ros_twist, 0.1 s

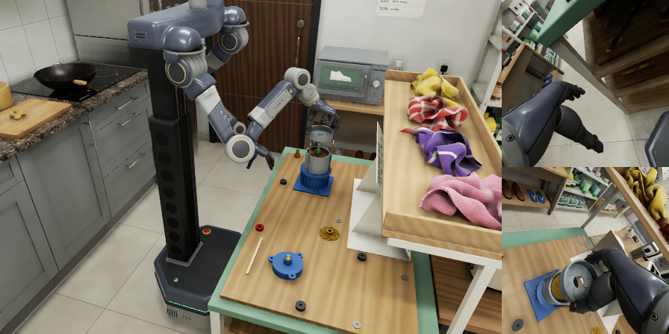R 493 11 1057, 2 -3 -100, 83 56 0, 86, tips 15 -2 125, 24 99 126, 6 99 125, -10 42 56, -22 42 51. L 191 289 669, 0 0 -100, -96 -29 0, 96, tips 15 12 123, 21 -106 124, 4 -106 125, -13 -107 122, -28 -104 102. Base. Camera 614 -1227 1655, -25 81 -53, 95 31 2

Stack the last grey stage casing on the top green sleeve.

right_twist: {linear: {x: -0.003, y: 0.005, z: -0.022}, angular: {x: 0.00, y: 0.00, z: 0.00}}
right_gripper: {position: 0.071}
right_thumb: {thumb_x: 0.000, thumb_y: 0.000, thumb_z: 0.000}
right_index: {index_x: 0.000, index_y: 0.000, index_z: 0.000}
right_middle: {middle_x: 0.000, middle_y: 0.000, middle_z: 0.000}
right_ring: {ring_x: 0.000, ring_y: 0.000, ring_z: 0.000}
right_little: {little_x: 0.000, little_y: 0.000, little_z: 0.000}
left_twist: {linear: {x: 0.000, y: 0.000, z: 0.000}, angular: {x: 0.00, y: 0.00, z: 0.00}}
left_gripper: {position: 0.096}
left_thumb: {thumb_x: 0.000, thumb_y: 0.000, thumb_z: 0.000}
left_index: {index_x: 0.000, index_y: 0.000, index_z: 0.000}
left_middle: {middle_x: 0.000, middle_y: 0.000, middle_z: 0.000}
left_ring: {ring_x: 0.000, ring_y: 0.000, ring_z: 0.000}
left_little: {little_x: 0.000, little_y: 0.000, little_z: 0.000}
cmd_vel: {linear: {x: 0.000, y: 0.000}, angular: {z: 0.00}}
